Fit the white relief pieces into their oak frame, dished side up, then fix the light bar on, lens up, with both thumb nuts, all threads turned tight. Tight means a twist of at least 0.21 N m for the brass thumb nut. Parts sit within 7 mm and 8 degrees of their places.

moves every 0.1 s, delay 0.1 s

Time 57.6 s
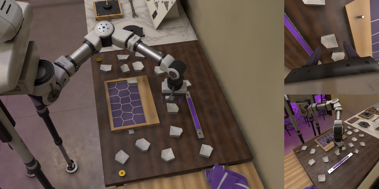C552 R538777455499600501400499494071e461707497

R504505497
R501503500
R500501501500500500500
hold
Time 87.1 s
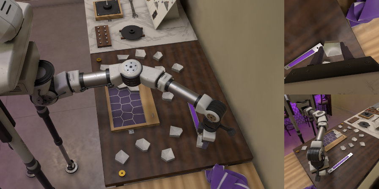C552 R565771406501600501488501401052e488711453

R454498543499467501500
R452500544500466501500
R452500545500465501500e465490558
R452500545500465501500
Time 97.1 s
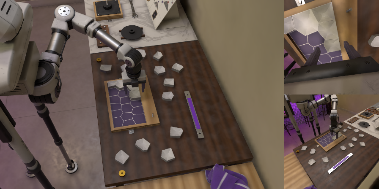C552 R491776474501600501599499513075e414697517

R507490461500525500500
R509496449500532500500
R509498442500536501500
R509500440500537501500
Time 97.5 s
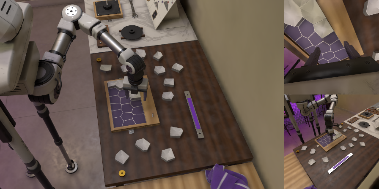C552 R494774455500600501596500472075e428697513

R510500440500537500500
R510500440500538500500
R510500440500538500500e552510473
R509502440500537500500
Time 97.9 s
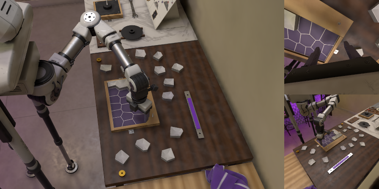C552 R498774430500600501567501426075e450699503

R509504442500536500500
R508506449500532500500
R507509458499526500500
R504509474499516500500
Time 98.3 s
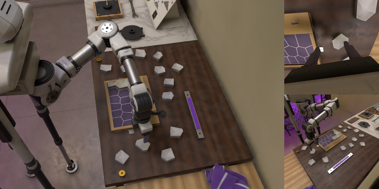C552 R502776408500600502527502404075e467703489

R503508487500508500500
R501505495
hold
R500501500499500500500
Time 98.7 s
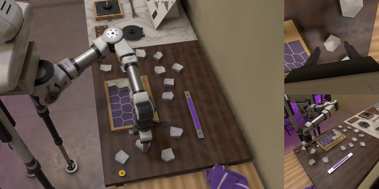C552 R502778405500600502520502402075e470704486

hold
hold
hold
R501504500
R503509500
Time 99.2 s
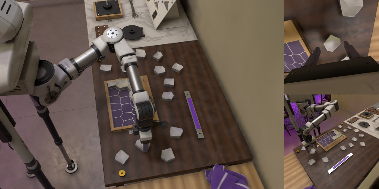C552 R503779405500600501520501402075e470705487

R503513499
R501514500
R500512500
R500510500
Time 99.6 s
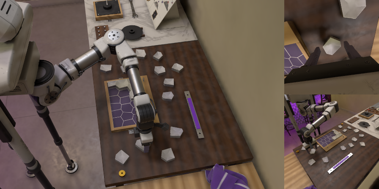C552 R503784405500600501520501402075e471707486

hold
R500502500
hold
hold
R500500500500500500460
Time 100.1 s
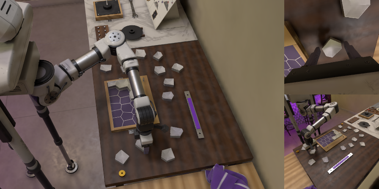C552 R503786405500600501520501402075e471708486

R500500500500500500460
R500500500500500500460
R500500500500500500460
R500500500500500500490
R500500500500500500490
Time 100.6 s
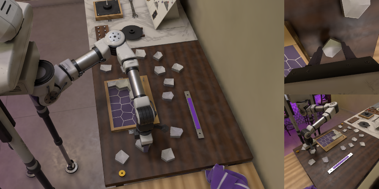C552 R503786405500600501520501402059e471708486

R500499500500500500490
R500493500
R500486501
R499478505500498500500
R496475511500496500500
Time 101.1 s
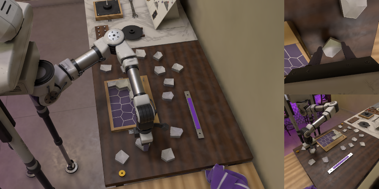C552 R503781405500600501521501402059e470705487

R492477525500491500500
R486484539500485500500
R482492553500480500500e455495539
R480497561500477500500
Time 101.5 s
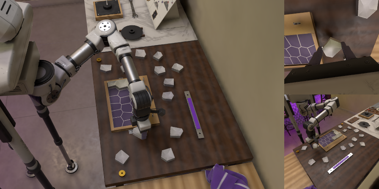C552 R498774420501600501539501408059e457701499

R479500565500475501500
R478500565500475501500
R478500565501475500500
R479500566501475500500
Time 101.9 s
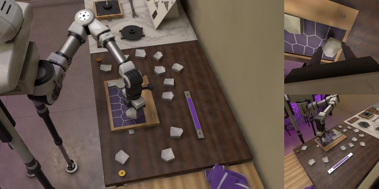C552 R489774447500600500569500428059e430699513

R479501565501476500500
R479502563500476500500
R482504555500479500500
R485506545501483501500e460505504
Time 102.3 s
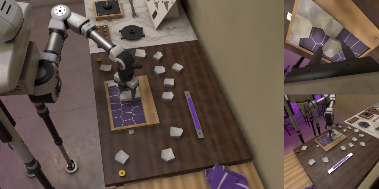C552 R480774472500600500589500455059e404699518

R491507529501489501500e478506502
R495506515e489503501
R499504505500498500500
hold
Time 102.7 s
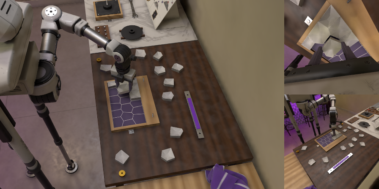C552 R477777481500600501593501464059e398700519

hold
R500500500
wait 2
R499501500
R498503500
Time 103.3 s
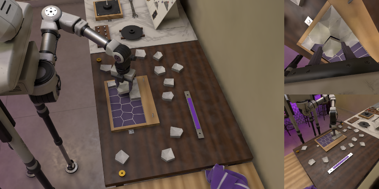C552 R477777481500600501593501464059e398700519

R499505500
R499506500
R500507500
R500508500
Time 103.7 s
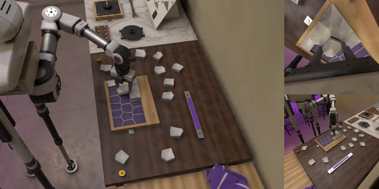C552 R477780481500600501593501464059e398701519

R502507501
R503504502
R502502501
hold
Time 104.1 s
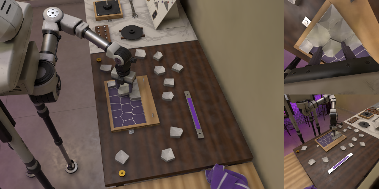C552 R478782481500600501593501464059e399703519

R500500500
hold
R500500500500500500512
R500500500
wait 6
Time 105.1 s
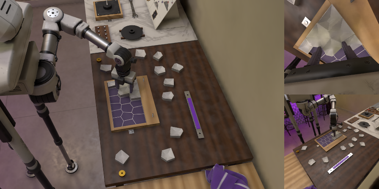C552 R478782481500600501593501464071e399703519

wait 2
R500494500
R500488499
R502483496500503500500
R506482490500508500500
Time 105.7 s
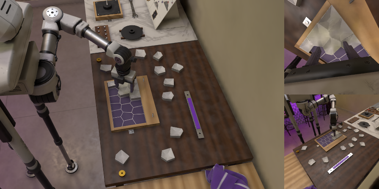C552 R478779481500600501593501464071e399700519

R513486477500519500500
R520493465500529500500
R526498454500537500500
R529499447500542500500
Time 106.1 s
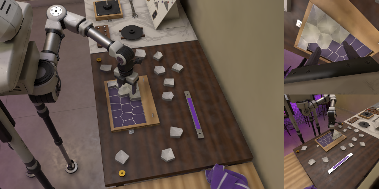C552 R484774470500600501578501437071e413700518

R530500444499545500500
R531500443499546500500
R531500444499545500500
R531500444500545500500
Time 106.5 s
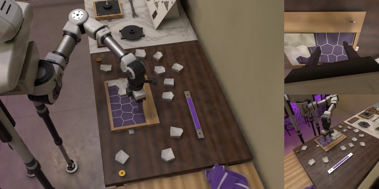C552 R497774447500600501525501403071e439703510

R531501444500545499500
R532500444499545499500
R532500444499545500500
R531500444500545500500
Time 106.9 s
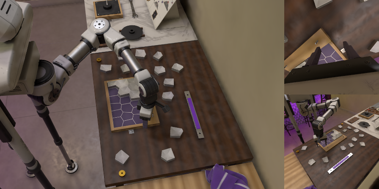C552 R510773424500600501462501408071e462706495

R531502444500545499500
R531504446500544499500
R527507453500539500500
R522510462499532500500
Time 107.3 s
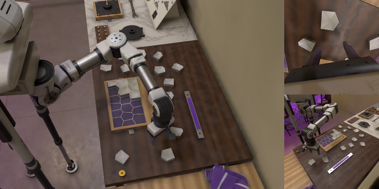C552 R523775401500600502414501448071e479710475

R514510476499520499500
R508508488500510499500
R503505496500504499500
hold
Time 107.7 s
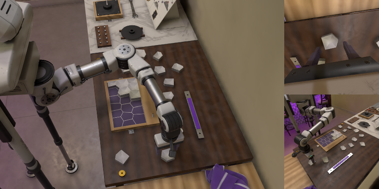C552 R528778392500600502404500472071e483713468

R500501500
hold
hold
R501504500
R502508501500499500500
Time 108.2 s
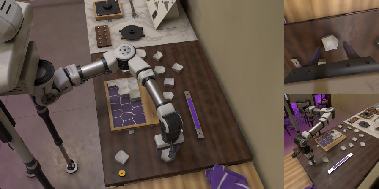C552 R528779392500600501404501473071e483713469

R502511500
R501512500
R500512500
R499510500
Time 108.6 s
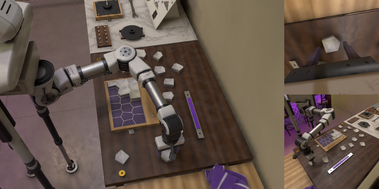C552 R529783392500600502404501472071e483715468

R500506500
R500502500e500506501
Re500503500
hold
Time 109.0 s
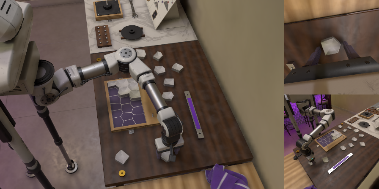C552 R529785392500600501404501472071e483717468

hold
R500499500500500500460
R500500500500500500460
R500500500500500500460
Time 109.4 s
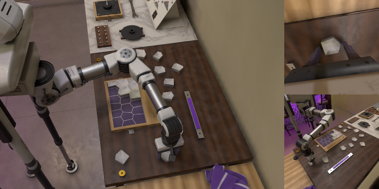C552 R528785392500600502404501472071e483717468

hold
R500500500500500500460
R500500500500500500490
R500499500500500500490
R500493500500500500490
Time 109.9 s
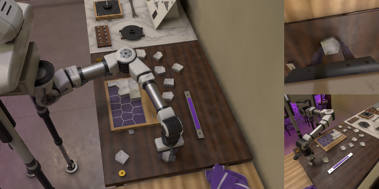C552 R528785392500600502404501472054e483717468

R500485501
R497476504500497500500
R493471509500491500500
R486472520500480500500
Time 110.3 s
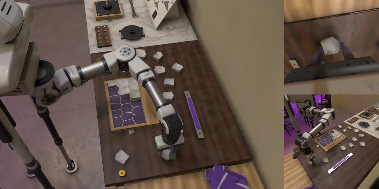C552 R528778393501600501405501469054e482712470

R478478531500470501500
R471487541500460501500
R466495547500454501500e466492546
R464499550500451500500
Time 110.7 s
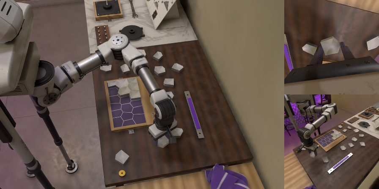C552 R518771407500600501429501430054e471706486

R463500550500451500500
R463501550500451501500
R464500550500451501500
R464500551500451501500
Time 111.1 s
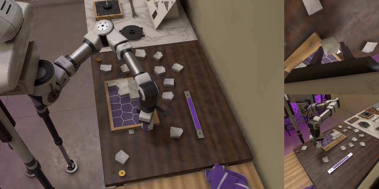C552 R503771427500600500491500400054e451702504

R464500551500451500500
R464500550500450500500
R464500550500450501500
R465500550500451501500e432492515
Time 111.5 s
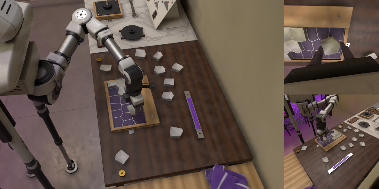C552 R488771448501600500558500419054e424697515

R465500550501451500500e432493509
R465502549501451500500
R466505548501453501500
R470509542500459501500
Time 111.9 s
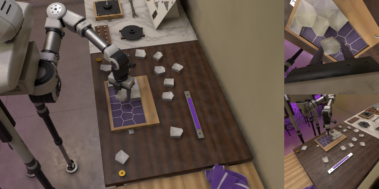C552 R473771469501600501597499475054e396694517

R476512535500466500500
R484512522500478500500
R491509512501489501500
R497506504501496501500
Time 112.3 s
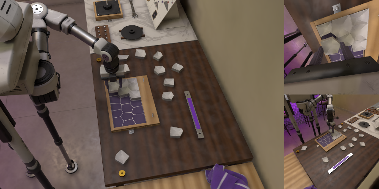C552 R464776481501600500599499517054e384694515

R500503501
hold
hold
R500502500
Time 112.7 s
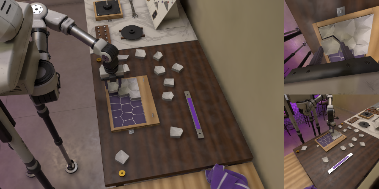C552 R464777482500600501598500519054e384694515

R500503499500501500500
R500505499
R500506500
R500508500
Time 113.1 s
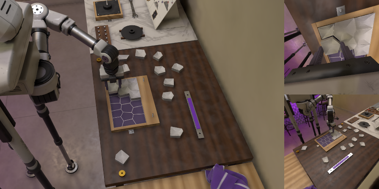C552 R464779481500600501598500518054e385695516

R500508500
R501506501
R502504502500499500500
hold
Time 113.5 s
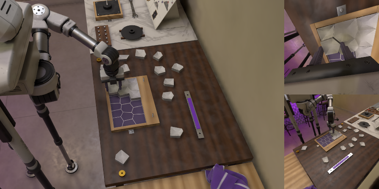C552 R464782482500600501598500519054e386697516

hold
hold
R500500500500500500519
hold
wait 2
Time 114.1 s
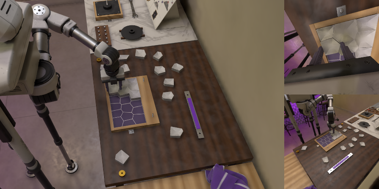C552 R464782482500600501598500519061e386697516

hold
hold
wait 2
R500494500
R501488500
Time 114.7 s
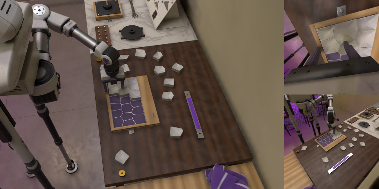C552 R464782482500600501598500519073e386696516

R505483502500502500500
R511482506500506500500
R525487513500512500500
R539493519500519500500
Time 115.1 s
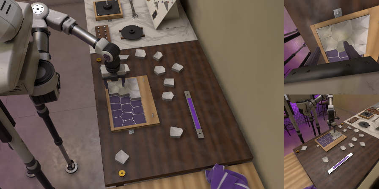C552 R467775484500600501599500514073e388694516

R552498525500525500500e540516509
R559500529500528500500
R562501531500530500500
R563500531500530499500
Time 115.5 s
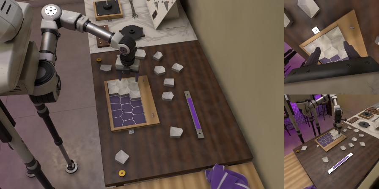C552 R489774494499600501598501478073e407701519

R563500531500530499500
R563501531501530499500
R564501531501531499500
R563501531501530499500
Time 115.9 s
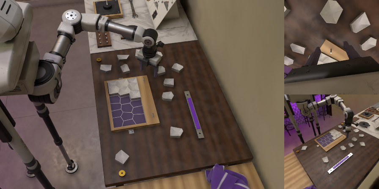C552 R515774507500600500579501439073e429707516

R562502531501529499500
R560504530501528499500
R553507527501526499500
R545510523501522499500
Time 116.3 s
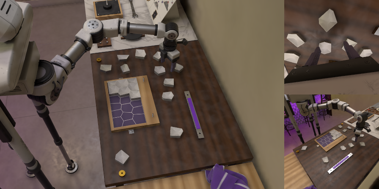C552 R540774519499600500548500413073e454714504

R530510516501514499500
R516509508502507499500
R506505505502503499500
R501503502
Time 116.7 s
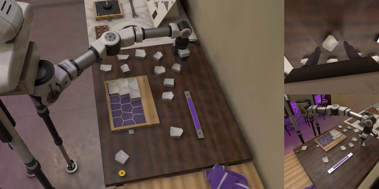C552 R550778524500600501532501405073e465718495

hold
R500501500
hold
hold
R498504501
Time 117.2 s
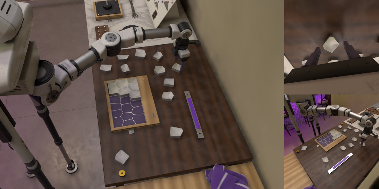C552 R550779524500600501531501405073e465718495

R495508502500499500500
R496511502
R499512501
R500511500
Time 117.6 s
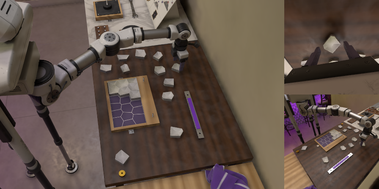C552 R549782525500600501532501405073e463720497

R500508500
R500504500
hold
hold
